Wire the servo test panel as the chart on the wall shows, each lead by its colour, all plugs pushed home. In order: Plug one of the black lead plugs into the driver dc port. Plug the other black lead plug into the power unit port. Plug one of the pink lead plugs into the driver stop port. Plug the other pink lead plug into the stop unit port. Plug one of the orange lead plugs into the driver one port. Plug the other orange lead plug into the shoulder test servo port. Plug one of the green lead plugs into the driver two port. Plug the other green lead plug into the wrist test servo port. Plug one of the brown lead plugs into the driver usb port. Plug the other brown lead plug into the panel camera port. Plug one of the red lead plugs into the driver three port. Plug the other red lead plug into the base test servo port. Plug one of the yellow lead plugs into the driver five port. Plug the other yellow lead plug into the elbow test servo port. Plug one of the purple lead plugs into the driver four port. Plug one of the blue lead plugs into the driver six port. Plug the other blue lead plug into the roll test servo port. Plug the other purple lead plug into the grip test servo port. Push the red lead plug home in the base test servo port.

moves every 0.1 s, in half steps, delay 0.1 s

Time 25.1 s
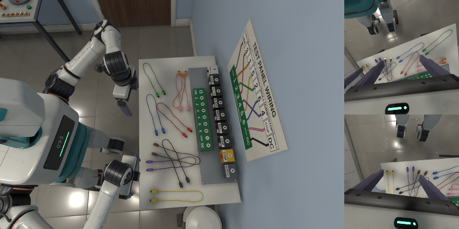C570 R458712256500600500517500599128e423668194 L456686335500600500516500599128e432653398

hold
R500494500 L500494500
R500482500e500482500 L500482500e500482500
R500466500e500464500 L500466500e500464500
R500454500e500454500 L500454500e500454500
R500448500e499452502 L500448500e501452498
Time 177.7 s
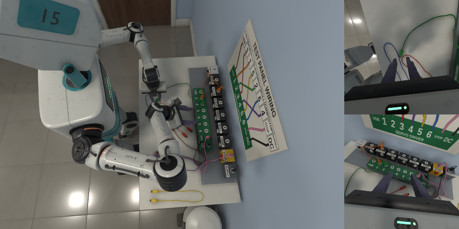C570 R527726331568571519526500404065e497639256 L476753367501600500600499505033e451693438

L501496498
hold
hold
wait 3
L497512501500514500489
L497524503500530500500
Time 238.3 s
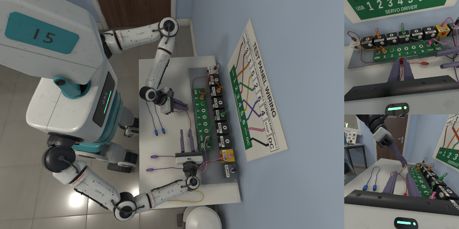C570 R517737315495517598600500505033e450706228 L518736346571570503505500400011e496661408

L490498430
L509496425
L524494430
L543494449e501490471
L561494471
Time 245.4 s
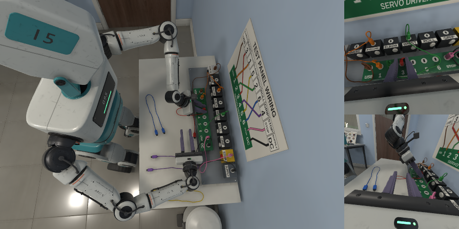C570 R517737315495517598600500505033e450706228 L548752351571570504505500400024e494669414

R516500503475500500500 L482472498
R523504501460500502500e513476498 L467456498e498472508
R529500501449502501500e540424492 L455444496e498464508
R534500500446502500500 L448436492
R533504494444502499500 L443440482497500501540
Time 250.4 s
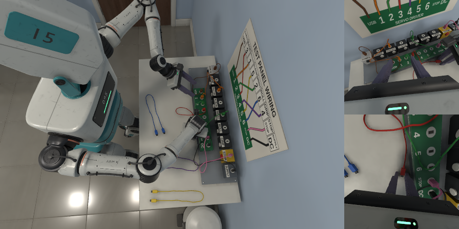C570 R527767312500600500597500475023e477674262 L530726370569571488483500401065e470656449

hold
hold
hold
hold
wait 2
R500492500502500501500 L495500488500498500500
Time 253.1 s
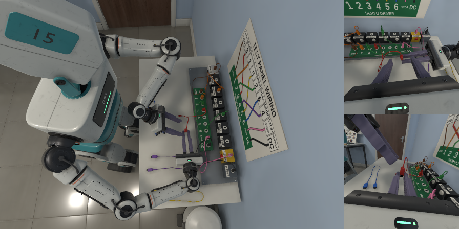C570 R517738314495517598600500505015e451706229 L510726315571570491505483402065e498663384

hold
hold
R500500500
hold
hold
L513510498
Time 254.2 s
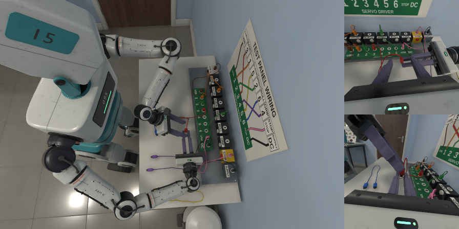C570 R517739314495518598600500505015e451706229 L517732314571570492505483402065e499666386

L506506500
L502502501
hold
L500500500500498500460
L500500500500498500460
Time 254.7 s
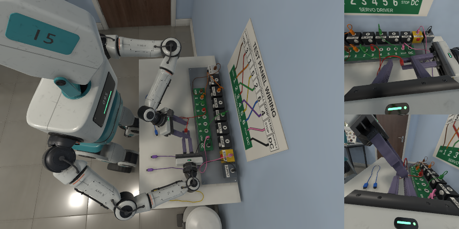C570 R517739314495518598600500505015e451707229 L519734314571570491505483402065e499666387

L500500500500500500460
L500500500500500500460
L500500500500500500464
hold
hold
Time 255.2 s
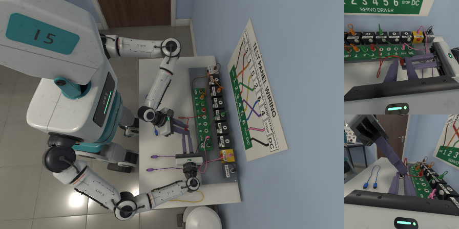C570 R517739314495518598600500505015e451707229 L519734314571570492506483402025e499666386

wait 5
R500500500500500500518
hold
hold
hold
hold
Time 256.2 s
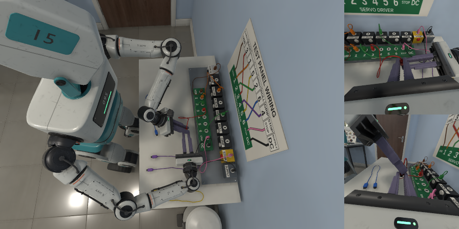C570 R517739314495518598600500505020e451707229 L519734314571570492506483402011e499666386

hold
R500498494
R500496479
R498494460497500503500 L501500504
R492492439493502508500e488474465 L501500511
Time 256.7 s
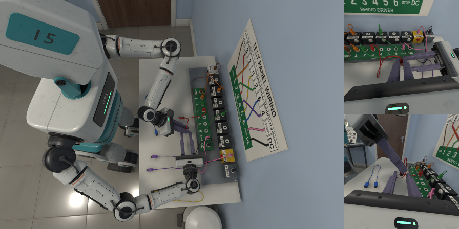C570 R517738311495518598600500505033e450706228 L519734314571570492506483402011e499666386

R480494424484506518500 L505498531
R463500417470510530500 L508498561503500499500
R448504417461514538500 L511498585504500499500
R442504417457518543500 L513496600506500500500
R440506416457522545500 L513496607506500502500
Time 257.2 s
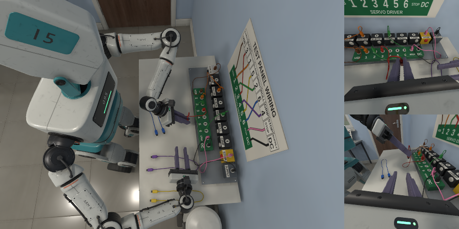C570 R508738289497541591596525492033e441695212 L521734329571570493505484401011e498665399

R439506414455526543500 L515496605506500500500
R439504412456530541500e469464471 L515498607506500500500e460472601
R439504412455532538500e444438464 L515498607506498500500e452472600
R438504411454536534500 L515496605506498502500e438482604
R440500410455540530500 L515498607506500502500e424494602
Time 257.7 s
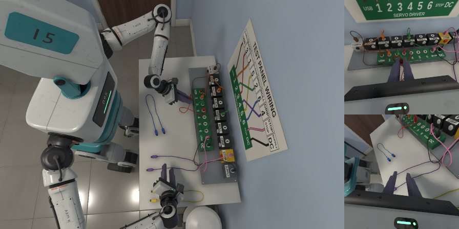C570 R491739265497574567574547451033e425678198 L525733359571570496505490401011e488659428

R440502410456542528500 L522496603506500500500e417498598
R440502410457544524500 L532496598e417500579
R443506413458546520500 L547492590506498500500e425510565
R450516419457548518500 L563490580506498500500
R458534432456548514500 L574494573506500500500
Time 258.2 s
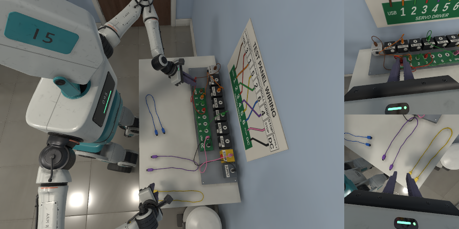C570 R475740241500595532534530411033e407667193 L534732385571571500505495400011e466659452

R471550447457548510500 L577494564504500499500
R480552462467540506500 L571502549504500499500
R488540477476528503500 L566514531504500499500
R493522487485516500500 L552520514504500499500
L534516506
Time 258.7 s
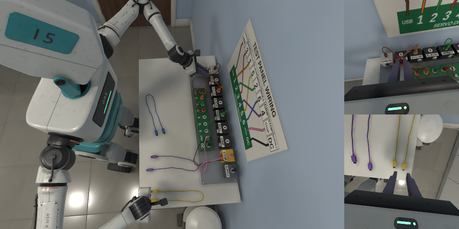C570 R469751230500600501498501400033e405668193 L554733399571571503505499400011e463660454

R498502499 L518510502
R500500500
hold
hold
hold
hold
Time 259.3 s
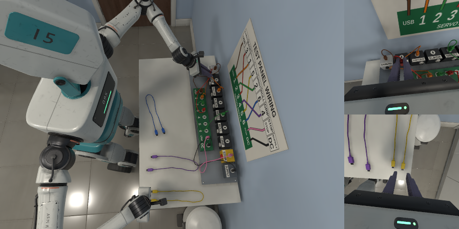C570 R469752229500600500497500400033e405668193 L557735399571570504505500400011e466660452

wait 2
L513500500e508490494
L526502498
L541504496
L549504497502500501500
L554504496
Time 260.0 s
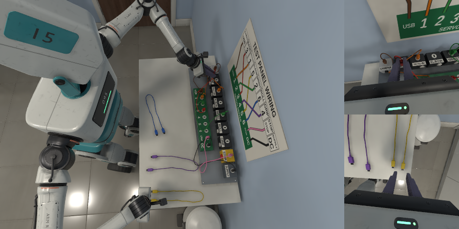C570 R469752229500600500497500400033e405668193 L564735399571571504505500400011e470659449

L552508493
L544518493
L531528493e525506474
L518534495
L511532497
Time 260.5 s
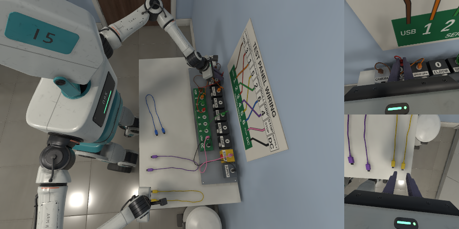C570 R469752230500600500497500400033e405668193 L575741397570571504505500400011e478660442

L501526503
L494518506
L484508512
L479502514
L481500513
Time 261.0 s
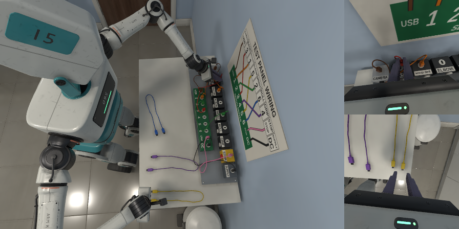C570 R469752229500600500497500400033e405669193 L574745399571571504505500400011e478663441

L487500508
hold
hold
hold
R500504500
R503520499 L500502500
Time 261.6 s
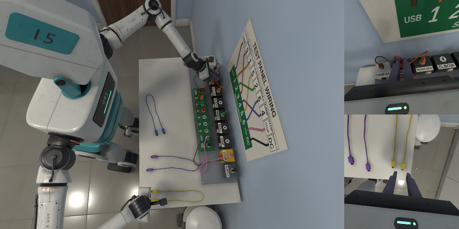C570 R469752229500600500497500400033e405669193 L571746400571571504505500400011e476663444

R508540496 L500504500
R510554495 L500508500
R509558497 L500512500
R505548497 L500518500
R502530501 L498524499
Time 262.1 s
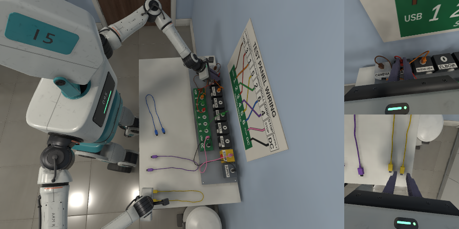C570 R470764229500600500497500400033e409672193 L572746400571570504506501400011e476664444

R502514501 L498530499
L496530499
L496530499e506504494
Le506502494
hold
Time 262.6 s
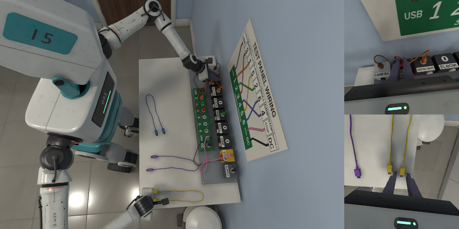C570 R470767229500600500497500400033e410673193 L572747400573569505506500400011e476665443

hold
hold
hold
R504500499
R506500500
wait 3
L498518499
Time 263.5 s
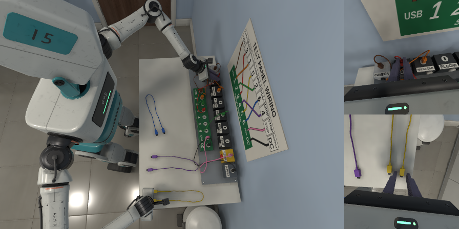C570 R471767228500600500497500400033e410673194 L572747400572569505506500400011e476665443

L498506499
L498502499
L498500499
hold
hold
R500500500500498500467 L498498499499500502514
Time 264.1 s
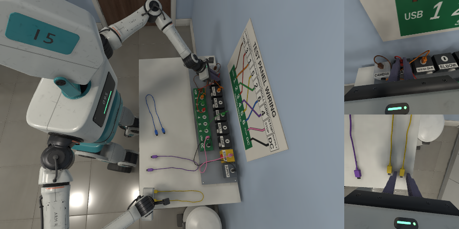C570 R471767229500600500497500400033e410673193 L572747400571570504505500400011e476664443

L498498499499500502513
hold
hold
hold
hold
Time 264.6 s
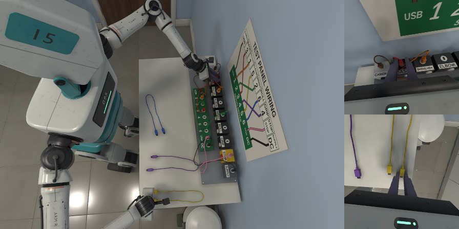C570 R471767229500600500498500400015e410673194 L572747400570571504505500400024e476664443

hold
L500500500
hold
hold
hold
hold
R496500501
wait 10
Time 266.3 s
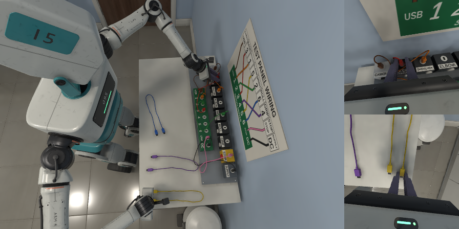C570 R471767229500600500498500400015e410673193 L572747400570571504505500400024e476664443

hold
hold
hold
hold
L500500500500500500476
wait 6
L500494500
L501488503
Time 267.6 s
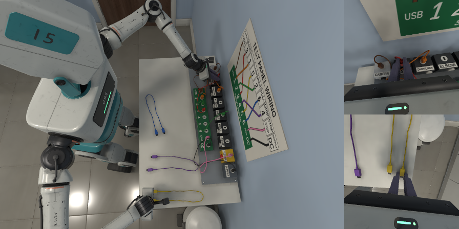C570 R471767229500600500498500400015e410673193 L572747400570571504505500400011e476664443

L508486509501500498500
L516486516
L525490527e504490495
L535492530e506492494
L533492521
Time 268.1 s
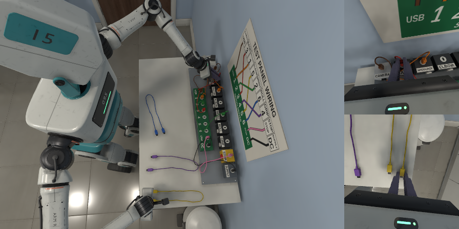C570 R470767228500600500498500400015e409673193 L573746401569572500503498400012e476662444

L514508490
L505502470
L503500463
L500502466
L498502474
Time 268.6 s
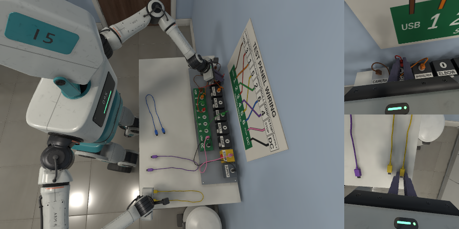C570 R471767229500600500498500400015e410673193 L577746397571571504505500400011e480663440

L492500493
L486500510
L481500519
L479500521
L482500517
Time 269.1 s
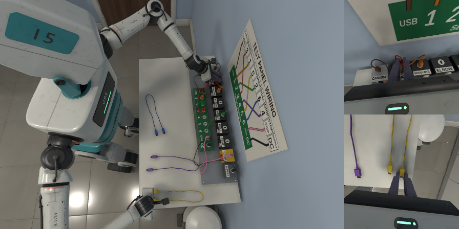C570 R471767229500600500498500400015e410673193 L574746398571571504505500400011e479663441

L488500513
L494500506
hold
hold
L502492501
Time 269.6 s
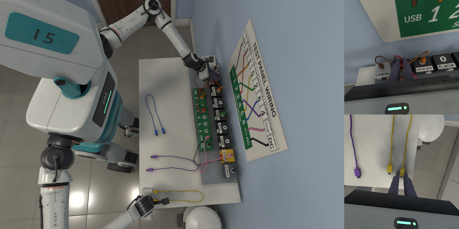C570 R471767229500600500498500400015e410673193 L571746400571571504505500400011e476664444

L504482499e501486498
L505468497e501476498
L506452494e497478501
L507440490e498474499
L509434486e498474499
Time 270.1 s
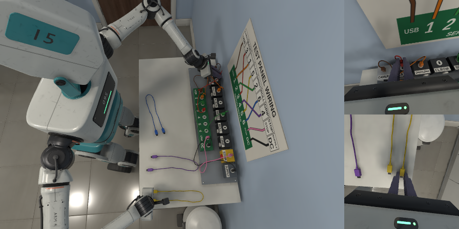C570 R471767229500600500498500400015e410673193 L573737399571571504505500400011e475660444

L506436481e501478496
L505440476e505474491
L503456471e508480488
L502472467
L501488471
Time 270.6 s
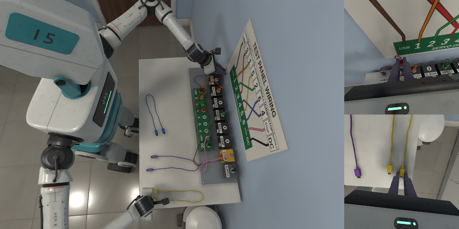C570 R471767229500600500498500400015e410673193 L574722393571571504505500400011e476653443

L500496479
L499500489
hold
hold
hold
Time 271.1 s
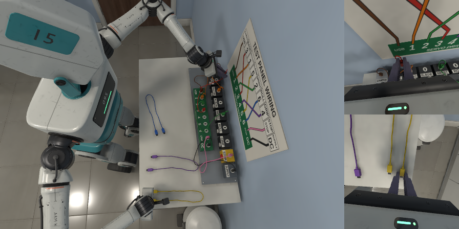C570 R471767229500600500498500400015e410673193 L574721389571571504505500400011e478652440

hold
hold
hold
L499502502
hold
hold
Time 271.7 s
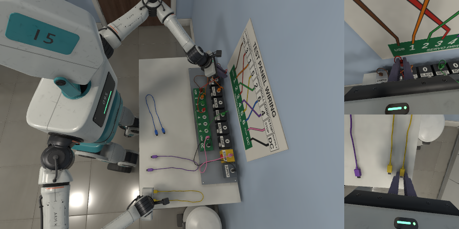C570 R471767229500600500498500400015e410673193 L574721389571571504505500400011e478652440

hold
L501510504
L501522509
L503540516
L504554522
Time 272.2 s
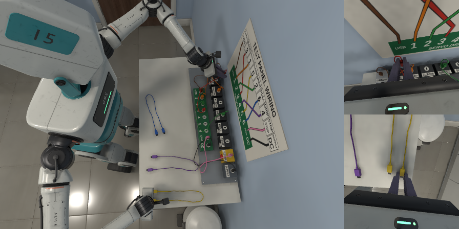C570 R471767229500600500498500400015e410673193 L574725391571571504505500400011e478654441

L500560525
L500558527e499520504
L497550524
L495542524
L492536520
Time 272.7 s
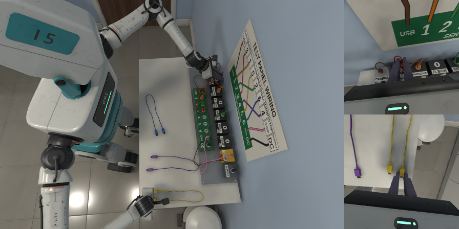C570 R471767229500600500498500400015e409673193 L574740397571571504505500400011e478660442

L491528516
L493518508
L494510505
L497504501
hold
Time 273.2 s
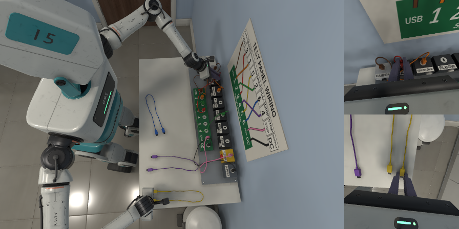C570 R471767229500600500498500400015e410673193 L572745401571571504505500400011e476663444

hold
hold
L492500506
L486502512
L484502516
L485502514
